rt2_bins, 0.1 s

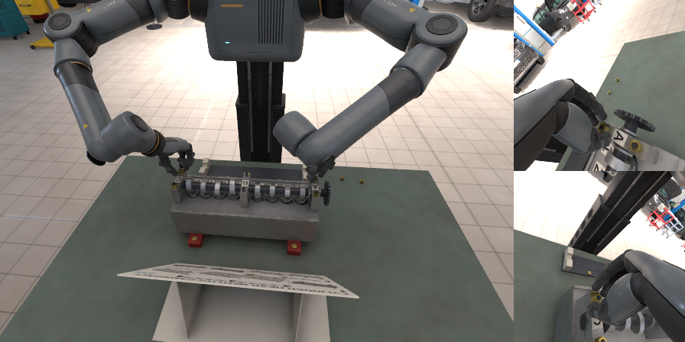R 391 -200 194, 1 0 -100, -88 47 -1, 18, tips 17 30 123, 25 64 124, 6 65 124, -13 40 66. L 392 194 198, -1 0 -100, 81 -58 -1, 19, tips 17 -29 123, 25 -64 125, 6 -64 125, -13 -40 67. Base. Camera 912 87 704, -72 -8 -69, -9 100 -2

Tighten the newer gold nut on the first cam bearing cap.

0 128 128 128 128 128 128 207 128 128 128 128 128 128 128 128 128 128 128 128 128 128 128 129 127 170 204 128 128 128 128 128 128 128 128 128 128 128 128 128 128 128
